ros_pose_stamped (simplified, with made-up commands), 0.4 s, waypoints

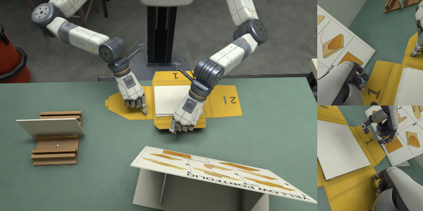R 565 -141 10, 0 -1 -100, 85 53 0, 73, tips 14 -13 123, 15 107 123, 6 44 74, -10 40 67, -21 39 60. L 675 17 39, -5 4 -100, -79 61 6, 33, tips 15 -14 109, 15 -80 112, 6 -43 74, -10 -40 66, -21 -39 60. Camera 1067 -108 832, -50 5 -86, 5 100 3
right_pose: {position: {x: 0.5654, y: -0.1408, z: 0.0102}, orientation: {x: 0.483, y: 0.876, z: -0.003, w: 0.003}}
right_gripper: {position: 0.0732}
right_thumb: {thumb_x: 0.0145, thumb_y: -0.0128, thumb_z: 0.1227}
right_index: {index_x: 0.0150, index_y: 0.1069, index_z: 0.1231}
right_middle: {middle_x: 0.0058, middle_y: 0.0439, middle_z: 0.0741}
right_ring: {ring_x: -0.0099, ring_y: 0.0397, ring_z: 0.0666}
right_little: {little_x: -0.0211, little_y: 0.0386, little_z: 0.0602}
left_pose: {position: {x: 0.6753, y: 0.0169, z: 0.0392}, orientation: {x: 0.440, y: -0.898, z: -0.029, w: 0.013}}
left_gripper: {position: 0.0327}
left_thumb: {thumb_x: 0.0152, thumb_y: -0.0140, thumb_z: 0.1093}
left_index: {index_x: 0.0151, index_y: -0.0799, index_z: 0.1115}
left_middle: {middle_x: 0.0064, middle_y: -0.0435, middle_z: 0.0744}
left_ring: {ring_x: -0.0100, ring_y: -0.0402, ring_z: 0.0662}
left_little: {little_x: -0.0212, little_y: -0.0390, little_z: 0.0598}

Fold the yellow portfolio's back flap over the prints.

right_pose: {position: {x: 0.5659, y: -0.1417, z: -0.0118}, orientation: {x: 0.486, y: 0.874, z: 0.003, w: 0.003}}
right_gripper: {position: 0.0577}
right_thumb: {thumb_x: 0.0216, thumb_y: 0.0062, thumb_z: 0.1267}
right_index: {index_x: 0.0160, index_y: 0.1119, index_z: 0.1201}
right_middle: {middle_x: 0.0058, middle_y: 0.0439, middle_z: 0.0740}
right_ring: {ring_x: -0.0098, ring_y: 0.0396, ring_z: 0.0669}
right_little: {little_x: -0.0209, little_y: 0.0385, little_z: 0.0600}
left_pose: {position: {x: 0.6946, y: 0.0219, z: 0.0191}, orientation: {x: 0.382, y: -0.919, z: -0.090, w: 0.037}}
left_gripper: {position: 0.0397}
left_thumb: {thumb_x: 0.0152, thumb_y: -0.0100, thumb_z: 0.1163}
left_index: {index_x: 0.0157, index_y: -0.0856, index_z: 0.1187}
left_middle: {middle_x: 0.0064, middle_y: -0.0434, middle_z: 0.0748}
left_ring: {ring_x: -0.0100, ring_y: -0.0402, ring_z: 0.0663}
left_little: {little_x: -0.0212, little_y: -0.0390, little_z: 0.0604}
